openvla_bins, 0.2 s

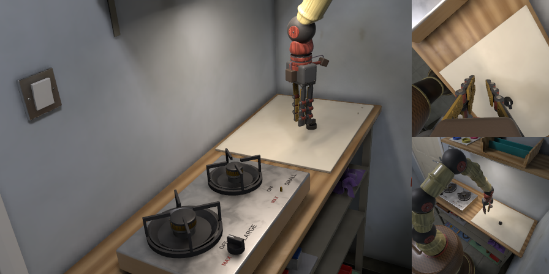R 302 -64 1396, 9 90 42, -41 -36 84, 28. Base. Camera 699, -10 -90 -43

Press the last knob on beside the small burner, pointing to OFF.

144 114 161 126 114 122 54 128 128 128
